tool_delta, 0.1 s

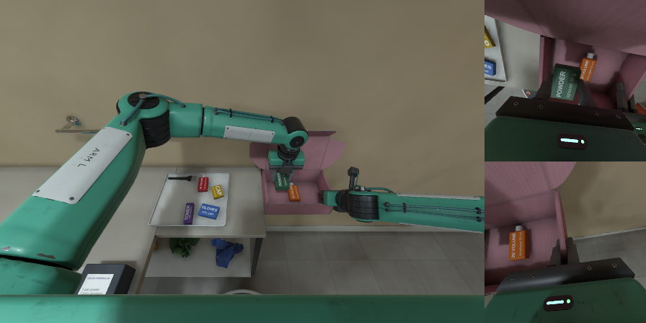R 329 595 381, 0 75 66, 100 1 0, 9. L 144 525 405, 1 100 0, 100 -1 0, 48. Base. Head 0 47. Camera 680, 0 73 68, 100 0 0

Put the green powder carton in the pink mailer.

R500500500500500500491 L500500503500500500490 B500500500
